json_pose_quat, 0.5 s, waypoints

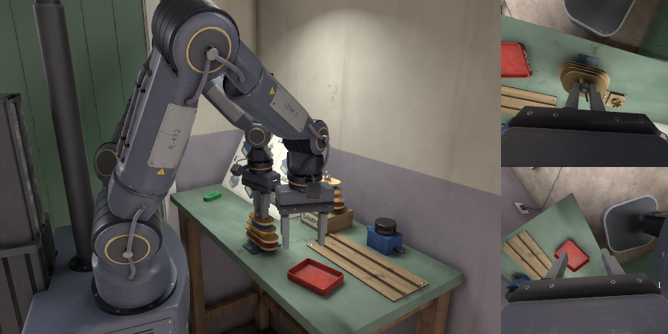R 402 -199 152, 0 0 -100, -98 21 0, 64. L 412 66 106, 1 0 -100, -34 94 0, 18. Base. Camera 68 -819 528, 32 90 -29, 94 -34 -2
{"right": {"position": [0.402, -0.199, 0.152], "rotation": [0.002, -0.627, 0.779, 0.000], "gripper": 0.064}, "left": {"position": [0.412, 0.066, 0.106], "rotation": [0.003, -0.175, 0.985, -0.002], "gripper": 0.018}, "base": [0.000, 0.000, 0.000]}

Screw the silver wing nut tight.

{"right": {"rotation": [0.001, -0.627, 0.779, 0.000]}, "left": {"position": [0.411, 0.068, 0.107], "rotation": [0.002, 0.127, 0.992, 0.000], "gripper": 0.000}}
